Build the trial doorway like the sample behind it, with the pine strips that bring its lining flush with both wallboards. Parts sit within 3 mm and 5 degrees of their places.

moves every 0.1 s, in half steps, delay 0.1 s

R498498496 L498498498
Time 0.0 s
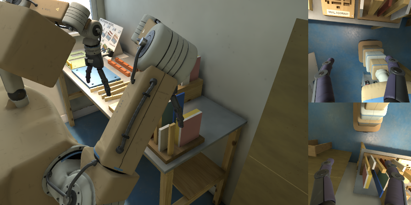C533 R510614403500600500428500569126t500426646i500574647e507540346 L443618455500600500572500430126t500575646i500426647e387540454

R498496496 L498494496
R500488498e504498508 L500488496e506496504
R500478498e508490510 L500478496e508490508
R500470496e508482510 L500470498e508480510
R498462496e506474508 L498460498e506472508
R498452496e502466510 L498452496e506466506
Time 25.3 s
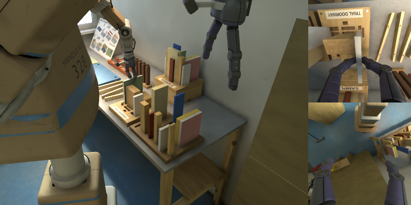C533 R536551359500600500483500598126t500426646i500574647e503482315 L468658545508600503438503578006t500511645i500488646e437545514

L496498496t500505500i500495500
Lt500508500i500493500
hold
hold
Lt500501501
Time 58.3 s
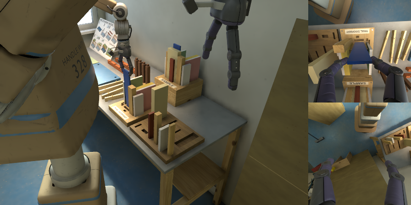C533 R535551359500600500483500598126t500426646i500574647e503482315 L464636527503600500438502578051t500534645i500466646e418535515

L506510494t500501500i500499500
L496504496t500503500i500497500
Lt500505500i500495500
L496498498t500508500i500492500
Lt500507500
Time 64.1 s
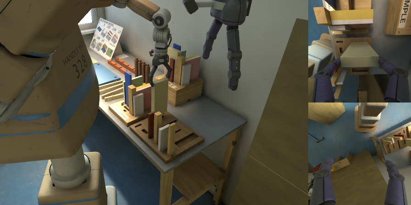C533 R536551359500600500483500598126t500426646i500574647e503482315 L508637504500600500578500563082t500550646i500451646e463537506

L478486486500494500500
L454478472500484500500
L422474453498466500500
L399476443498450500500
L383482439496440502500
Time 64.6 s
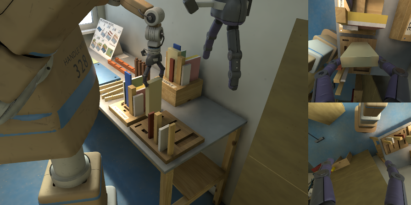C533 R536551359500600500483500598126t500426646i500574647e503481315 L497634498500600499566500575082t500550646i500451646e455536510

L378488447496436502500
L384492469496436502500
L386494495496436502500
L396496533496436502500
L405496565496434502500
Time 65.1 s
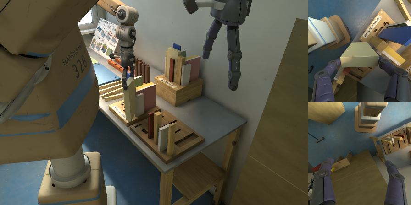C533 R536551359500600500483500598126t500426646i500574647e503482315 L468632491501600498516502599082t500550646i500451646e430536515

L421496591496436500500e390494481
L433496603496436500500e414500479
L451500602498440500500e450504486
L471502592498444502500e484502494
L501508572500448502500
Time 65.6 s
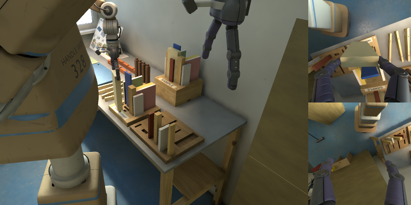C533 R535551359500600500483500598126t500426646i500574647e503482315 L451633516503600495460506591082t500550646i500451646e404535512

L528514548500458500500
L538516526502474500500
L534512510502490500500
L520504500
hold
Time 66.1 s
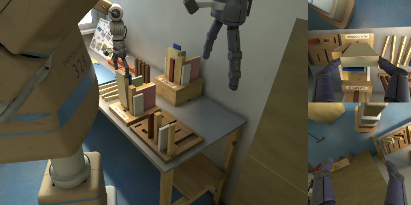C533 R536551359500600500482500598126t500426646i500574647e503482315 L458637526504600495437506578082t500550646i500451646e412535514

hold
hold
hold
hold
hold
